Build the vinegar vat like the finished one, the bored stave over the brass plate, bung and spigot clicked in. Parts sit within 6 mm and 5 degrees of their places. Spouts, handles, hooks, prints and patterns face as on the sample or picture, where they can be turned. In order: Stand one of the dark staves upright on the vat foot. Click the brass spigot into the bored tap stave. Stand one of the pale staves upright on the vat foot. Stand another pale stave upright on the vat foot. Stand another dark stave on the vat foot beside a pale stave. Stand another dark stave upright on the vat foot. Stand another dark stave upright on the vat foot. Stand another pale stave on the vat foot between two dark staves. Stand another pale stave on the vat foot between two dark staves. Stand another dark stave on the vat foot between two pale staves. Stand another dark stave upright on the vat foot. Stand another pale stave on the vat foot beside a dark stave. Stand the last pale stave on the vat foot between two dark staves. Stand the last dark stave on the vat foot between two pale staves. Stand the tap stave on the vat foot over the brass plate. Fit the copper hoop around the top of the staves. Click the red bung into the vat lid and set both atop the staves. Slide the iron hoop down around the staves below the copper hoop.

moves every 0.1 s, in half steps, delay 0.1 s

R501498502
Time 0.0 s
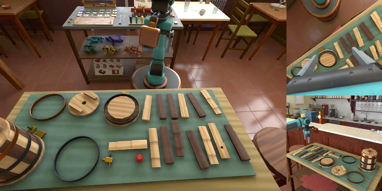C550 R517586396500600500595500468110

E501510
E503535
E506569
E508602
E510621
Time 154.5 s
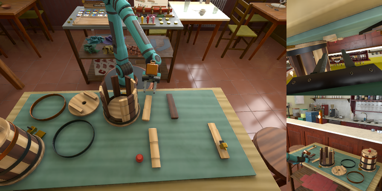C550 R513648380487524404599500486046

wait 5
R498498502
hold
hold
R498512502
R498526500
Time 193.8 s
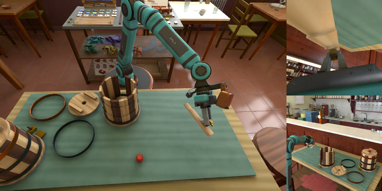C550 R575632323514558420572550548020

R418476579500462542500
R415476580502462541500
R414476581502462541500
R413478583502462541500
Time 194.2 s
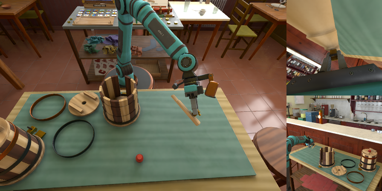C550 R565629333517561422552561559020

R412478586503462540500
R410480586504462540500
R407480587504462540500
R407482587502462540500
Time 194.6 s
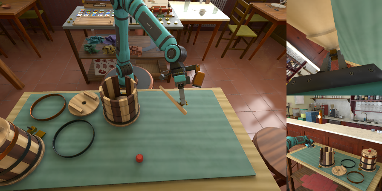C550 R550626347518566427523569569020

R404482589503460541500
R403482587503460540500
R404486589505460540500
R403488586505460538500
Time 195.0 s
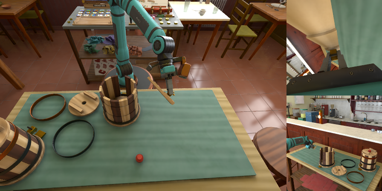C550 R536624360519571432494570571020

R403492585505460539500
R402494583505460538500
R404498581503460539500
R403502579502460538500
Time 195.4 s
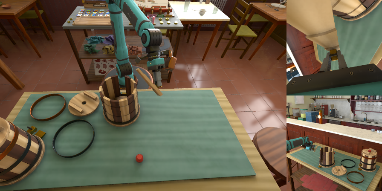C550 R521623372518576437465564568020

R407506576502460538500
R407510572502460540500
R410512566501460540500
R413518560501462540500
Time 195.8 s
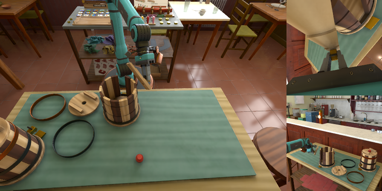C550 R507624383515580441440555559020

R414520554499462541500
R417526547499462541500
R421528540498462543500
R427530534497462541500
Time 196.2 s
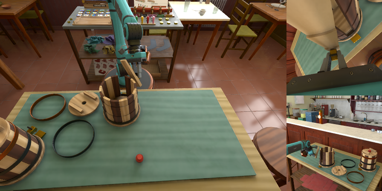C550 R494628391510582444420540544020

R432530525497464542500
R438532518497464543500
R443530508496466542500
R450530501496466541500
